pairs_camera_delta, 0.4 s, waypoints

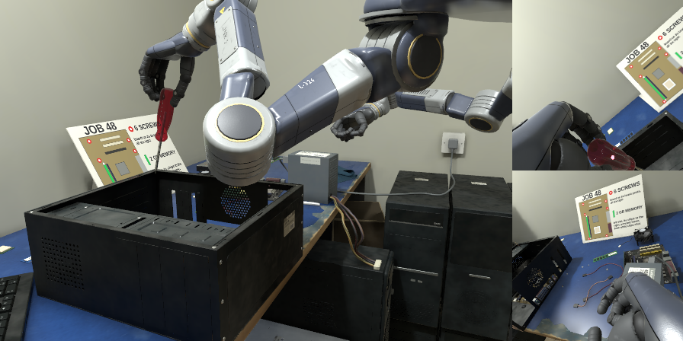R 275 -100 1222, -26 74 -62, -92 1 40, 8, tips 18 30 106, 18 64 108, 7 43 74, -10 40 66, -21 40 59. L -181 -150 821, -25 91 34, 84 38 -39, 23, tips 13 -26 125, 21 -66 126, 5 -63 126, -13 -59 121, -28 -61 109. Base. Camera 411, -2 -97 -24

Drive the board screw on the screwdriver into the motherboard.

R: position x=-1 y=+1 z=+1 rotation rx=+0.0 ry=+0.0 rz=+0.0 grip=+1 thumb thumb_x=+0 thumb_y=-1 thumb_z=+0 index index_x=+0 index_y=+0 index_z=+0 middle middle_x=+0 middle_y=+0 middle_z=+0 ring ring_x=+0 ring_y=+0 ring_z=-1 little little_x=-1 little_y=+0 little_z=-1 | L: position x=+74 y=-3 z=+18 rotation rx=-0.3 ry=+6.6 rz=+0.9 grip=-15 thumb thumb_x=+6 thumb_y=-23 thumb_z=-7 index index_x=-1 index_y=+17 index_z=-5 middle middle_x=+0 middle_y=+3 middle_z=-1 little little_x=+0 little_y=+0 little_z=+0 | base forward=+0 left=+0 turn_left=+0.0
